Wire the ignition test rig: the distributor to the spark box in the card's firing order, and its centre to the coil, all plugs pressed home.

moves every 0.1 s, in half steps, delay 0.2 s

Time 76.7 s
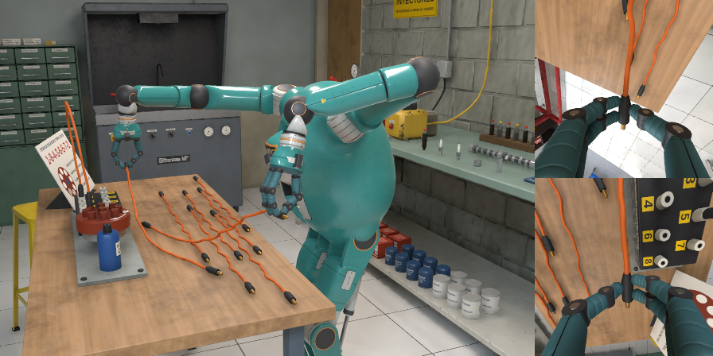C515 R376609718492599511404496471009t500491644i512518646m488518646e432557766 L504601558479593470578535552010t500515645i512488647m488488646e586529586

L537490490
L516496495
L503498498
hold
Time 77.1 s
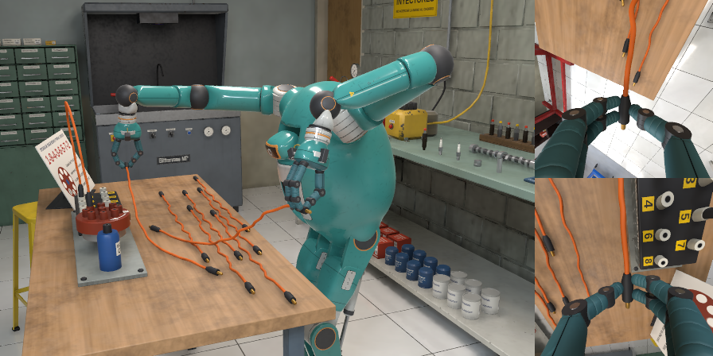C515 R376609718492599511404495471009t500491644i512518646m488518646e432558767 L515598555476591468577539551010t500515645i512488647m488488646e597522597

hold
hold
hold
L500500500498500501500
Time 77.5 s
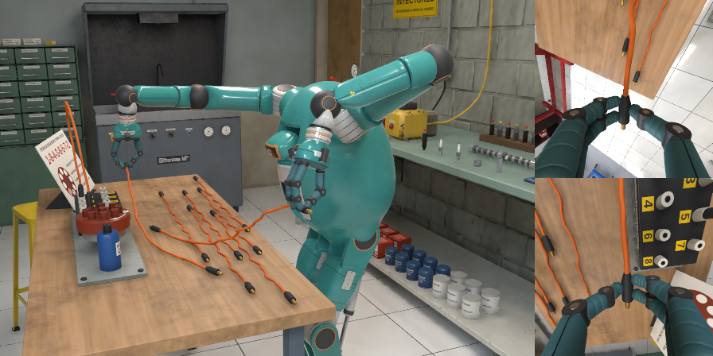C515 R376609718492599511404495471009t500491644i512518646m488518646e432558767 L515597555476591468577538551010t500515645i512488647m488488646e597522597

hold
hold
hold
hold
